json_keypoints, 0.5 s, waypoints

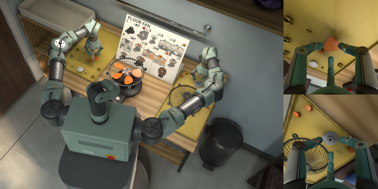R 585 -457 830, 0 0 -100, -17 -99 0, 50, tips 0 -33 147, 29 16 146, -28 16 147. L 642 240 821, -3 8 -100, 67 -74 -8, 46, tips 0 31 146, 27 -15 146, -27 -15 147. Base. Camera -461 -213 2167, 54 6 -84, 18 -98 5
{"right": {"points": [585.0, -457.2, 949.6, 590.5, -422.6, 829.7, 578.8, -491.4, 829.6], "thumb": [0.0, -33.0, 146.6], "index": [28.6, 16.3, 146.1], "middle": [-28.4, 16.4, 146.6]}, "left": {"points": [646.0, 230.3, 940.5, 664.0, 215.5, 818.3, 620.0, 264.1, 823.6], "thumb": [0.0, 31.0, 146.4], "index": [27.0, -15.2, 146.2], "middle": [-26.7, -15.0, 146.7]}, "base": [0.0, 0.0, 0.000]}

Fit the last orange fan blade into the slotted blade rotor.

{"right": {"points": [585.1, -457.3, 949.5, 590.6, -422.5, 829.5, 578.8, -491.7, 829.4], "thumb": [0.0, -33.6, 146.9], "index": [28.7, 16.3, 146.0], "middle": [-29.0, 16.6, 146.4]}, "left": {"points": [646.2, 229.4, 918.8, 662.8, 213.4, 796.5, 622.2, 265.1, 802.0], "thumb": [0.0, 31.1, 146.4], "index": [27.0, -15.3, 146.2], "middle": [-26.8, -15.2, 146.7]}}
